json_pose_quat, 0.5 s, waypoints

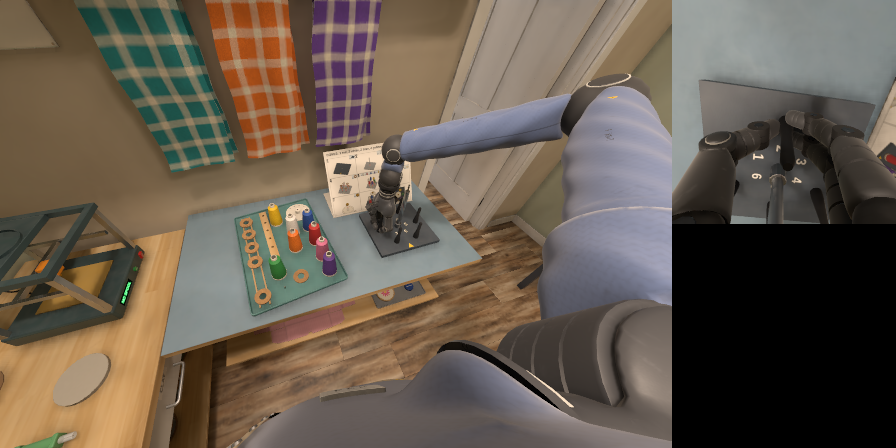R 686 -412 52, 0 -1 -100, 100 7 0, 6, tips 0 -16 175, 15 11 176, -15 14 177. Base. Camera 130 -32 764, 65 -21 -73, -31 -95 0
{"arm": {"position": [0.686, -0.412, 0.052], "rotation": [0.003, 0.682, 0.731, -0.001], "gripper": 0.006, "thumb": [0.000, -0.016, 0.175], "index": [0.015, 0.011, 0.176], "middle": [-0.015, 0.014, 0.177]}, "base": [0.000, 0.000, 0.000]}

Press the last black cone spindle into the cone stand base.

{"arm": {"position": [0.686, -0.413, 0.054], "rotation": [0.000, 0.682, 0.731, -0.003], "gripper": 0.000, "thumb": [0.000, 0.006, 0.165], "index": [0.015, -0.002, 0.171], "middle": [-0.015, -0.004, 0.170]}}
